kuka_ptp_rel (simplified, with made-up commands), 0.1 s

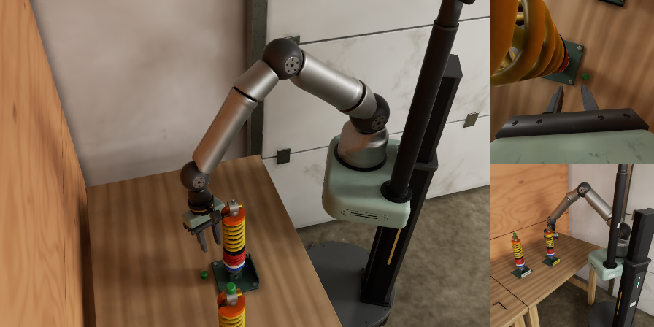R joints -32 45 11 94 9 43 -104, 425 397 102, -18 16 -97, 66 75 0, 34. Torso joints 533. Base. Camera 158 1212 1168, 15 -73 -67, -98 -21 0

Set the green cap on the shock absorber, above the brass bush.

PTP_REL {A1 -0.18, A2 2.53, A3 0.68, A4 -2.80, A5 -1.44, A6 1.38, A7 -2.70}
